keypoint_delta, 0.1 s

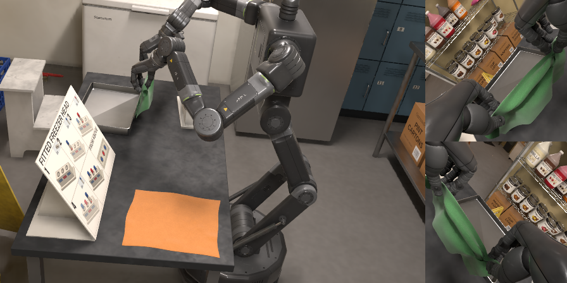R -134 846 1754, 0 100 0, -94 0 -33, 1, tips 15 30 124, 20 45 124, 4 47 125, -12 47 122, -28 49 110. L -137 847 1584, 0 100 0, 93 0 -37, 0, tips 15 -38 126, 21 -54 126, 4 -52 127, -13 -47 122, -27 -49 110. Base. Camera 1033, 8 55 83, 99 -14 0

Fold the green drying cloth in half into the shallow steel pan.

R501499498495501499504501501t500507498i500498499m500498499r500500500l500500500 L501500498495500502503500498t501488496i499508497m500505497r500501500l500500500 B509486500
